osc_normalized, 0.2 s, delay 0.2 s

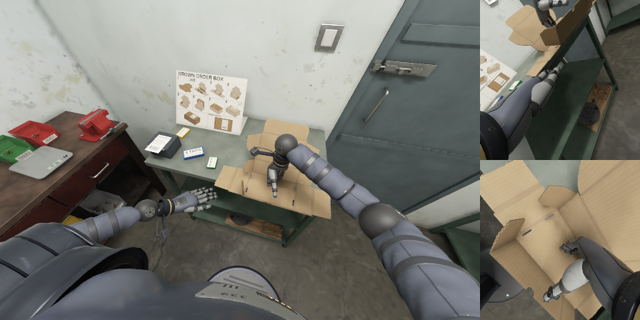R 482 -22 889, -59 -15 -80, 77 20 -61, 96, tips 15 -12 123, 21 102 126, 4 103 125, -12 106 122, -28 104 102. L 353 273 786, 19 -17 -97, -73 63 -26, 26, tips 55 -104 74, 27 -144 97, 5 -146 110, -18 -146 97, -40 -120 88. Base. Head 15 50. Camera 121 21 1473, 62 17 -76, 26 -97 0

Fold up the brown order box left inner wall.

[0.000, 0.000, 0.000, 0.000, 0.000, 0.000, -1.00, 0.000, 0.000, 0.000, 0.000, 0.010, -0.007, 0.000, 0.012, 0.001, 0.000, 0.000, 0.000, 0.000, 0.000, 0.000, 0.086, -0.004, 0.111, -0.015, -0.020, -0.071, 0.39, 0.000, 0.000, 0.000, 0.000, 0.000, 0.000, 0.000, 0.000, 0.000, 0.000, 0.000, 0.000, 0.000, 0.000, 0.000, 0.000, 0.000, 0.000, 0.000, 0.000]
